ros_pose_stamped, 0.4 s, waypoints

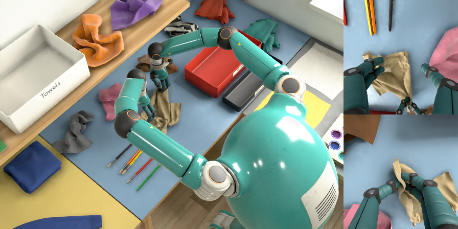R 632 -111 31, -3 1 -100, -100 1 3, 0, tips 0 -5 143, 12 6 145, -12 6 145. L 580 65 73, 0 0 -100, 100 7 0, 80, tips 0 53 145, 12 -45 147, -12 -43 146. Base. Camera -264 768 1614, 39 -41 -82, -76 -65 -4
right_pose: {position: {x: 0.6323, y: -0.1106, z: 0.0315}, orientation: {x: 0.703, y: -0.711, z: -0.013, w: 0.007}}
right_gripper: {position: 0.0000}
right_thumb: {thumb_x: 0.0000, thumb_y: -0.0050, thumb_z: 0.1432}
right_index: {index_x: 0.0115, index_y: 0.0065, index_z: 0.1449}
right_middle: {middle_x: -0.0115, middle_y: 0.0064, middle_z: 0.1450}
left_pose: {position: {x: 0.5799, y: 0.0645, z: 0.0728}, orientation: {x: 0.682, y: 0.731, z: 0.001, w: 0.003}}
left_gripper: {position: 0.0801}
left_thumb: {thumb_x: 0.0000, thumb_y: 0.0533, thumb_z: 0.1455}
left_index: {index_x: 0.0115, index_y: -0.0446, index_z: 0.1466}
left_middle: {middle_x: -0.0115, middle_y: -0.0433, middle_z: 0.1465}
base: {forward: 0.0000, left: 0.0000, turn_left: 0.000}

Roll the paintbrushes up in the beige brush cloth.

right_pose: {position: {x: 0.6322, y: -0.1107, z: 0.0315}, orientation: {x: 0.703, y: -0.711, z: -0.013, w: 0.007}}
right_thumb: {thumb_x: 0.0000, thumb_y: 0.0039, thumb_z: 0.1384}
right_index: {index_x: 0.0115, index_y: -0.0021, index_z: 0.1411}
right_middle: {middle_x: -0.0115, middle_y: -0.0026, middle_z: 0.1409}
left_pose: {position: {x: 0.5832, y: 0.0626, z: 0.0680}, orientation: {x: 0.673, y: 0.740, z: 0.000, w: 0.001}}
left_gripper: {position: 0.0492}
left_thumb: {thumb_x: 0.0000, thumb_y: 0.0391, thumb_z: 0.1455}
left_index: {index_x: 0.0115, index_y: -0.0255, index_z: 0.1467}
left_middle: {middle_x: -0.0115, middle_y: -0.0244, middle_z: 0.1466}
base: {forward: 0.0000, left: 0.0001, turn_left: 0.000}
